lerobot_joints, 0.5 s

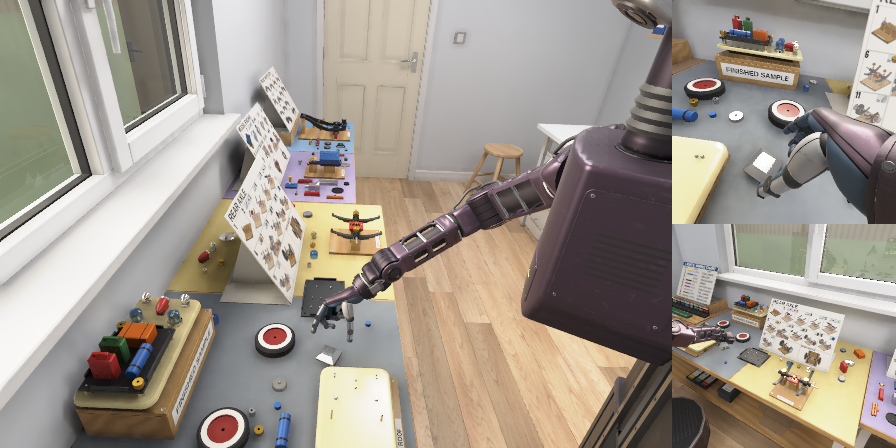R joints 39 39 -80 84 51 -17 47, 468 -54 54, -13 51 -85, 97 25 0, 52, tips 13 -2 105, 16 83 106, 4 42 86, -8 34 56, -18 33 50. Torso joints 765. Base. Camera 129 524 734, 44 -75 -50, -85 -52 3
{"j1.pos": 39.4, "j2.pos": 39.4, "j3.pos": -80.4, "j4.pos": 83.6, "j5.pos": 50.7, "j6.pos": -16.5, "j7.pos": 47.5, "grip.pos": 65, "thumb_x.pos": 12.9, "thumb_y.pos": -2.4, "thumb_z.pos": 105.1, "index_x.pos": 15.5, "index_y.pos": 82.9, "index_z.pos": 105.7, "middle_x.pos": 4.2, "middle_y.pos": 42.5, "middle_z.pos": 86.4, "ring_x.pos": -8.4, "ring_y.pos": 33.8, "ring_z.pos": 55.8, "little_x.pos": -18.2, "little_y.pos": 32.9, "little_z.pos": 49.7, "t1.pos": 765.0, "forward.pos": 0.0, "left.pos": 0.0, "turn_left.pos": 0.0}

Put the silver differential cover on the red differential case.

{"j1.pos": 39.3, "j2.pos": 39.4, "j3.pos": -80.4, "j4.pos": 83.6, "j5.pos": 50.7, "j6.pos": -16.5, "j7.pos": 47.5, "grip.pos": 100, "thumb_x.pos": 12.9, "thumb_y.pos": -9.8, "thumb_z.pos": 102.9, "index_x.pos": 20.4, "index_y.pos": 89.1, "index_z.pos": 104.1, "middle_x.pos": 5.2, "middle_y.pos": 89.5, "middle_z.pos": 105.4, "ring_x.pos": -8.4, "ring_y.pos": 33.8, "ring_z.pos": 55.9, "little_x.pos": -17.9, "little_y.pos": 32.8, "little_z.pos": 49.9, "t1.pos": 764.9, "forward.pos": 0.0, "left.pos": 0.1, "turn_left.pos": 0.0}
